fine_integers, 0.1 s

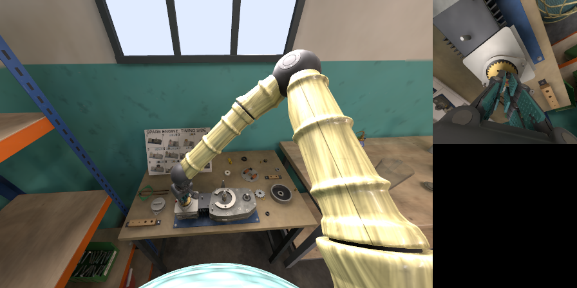R 549 134 927, 18 17 -97, -64 77 1, 9. Camera 136 -7 1576, 79 -6 -61, -7 -100 0
54917,13398,92659,-9806,27356,1402,895

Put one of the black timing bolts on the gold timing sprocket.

54927,13412,92639,-9798,27358,1409,657
